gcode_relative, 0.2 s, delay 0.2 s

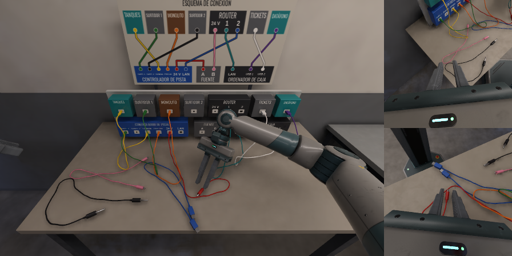R 512 -40 60, -46 35 -82, 60 80 0, 24. L 504 554 245, 47 -33 -82, -57 -82 0, 29. Base. Head 0 36. Camera 139 1 591, 81 0 -59, 0 -100 0

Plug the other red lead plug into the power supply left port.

T1 G91 G1 X0.3 Y-0.8 Z-11.5
